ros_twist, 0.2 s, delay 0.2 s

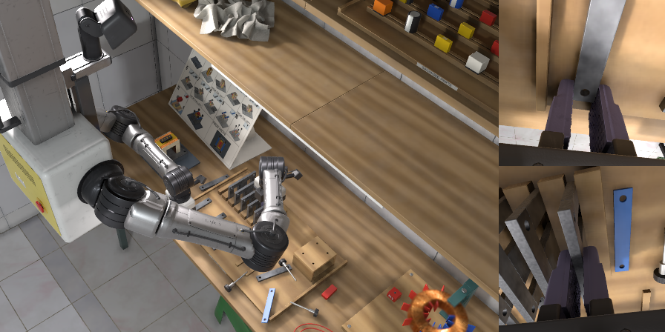R 517 -282 82, 0 0 -100, -6 -100 0, 8. L 307 -96 22, 0 0 -100, -6 -100 0, 18. Base. Camera -344 -1048 1544, 47 47 -74, 73 -68 3

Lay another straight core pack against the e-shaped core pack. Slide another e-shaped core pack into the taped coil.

right_twist: {linear: {x: -0.004, y: -0.003, z: 0.104}, angular: {x: 0.07, y: 0.01, z: 0.00}}
right_gripper: {position: 0.000}
left_twist: {linear: {x: 0.008, y: 0.061, z: 0.084}, angular: {x: 0.00, y: 0.00, z: 0.00}}
left_gripper: {position: 0.000}
cmd_vel: {linear: {x: 0.000, y: 0.000}, angular: {z: 0.00}}
